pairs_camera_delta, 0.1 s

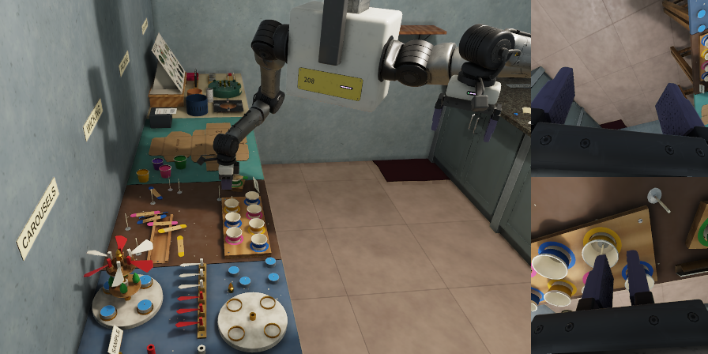R -150 29 1633, -3 85 53, -2 -53 85, 19. L 421 -105 903, -3 85 53, -88 -27 39, 94. Base. Camera 1000, 3 -85 -53

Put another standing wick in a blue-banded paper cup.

R: position x=-25 y=-19 z=+33 rotation rx=+0.1 ry=-2.6 rz=-1.6 | L: position x=+0 y=+0 z=+0 | base forward=+0 left=+0 turn_left=+0.0
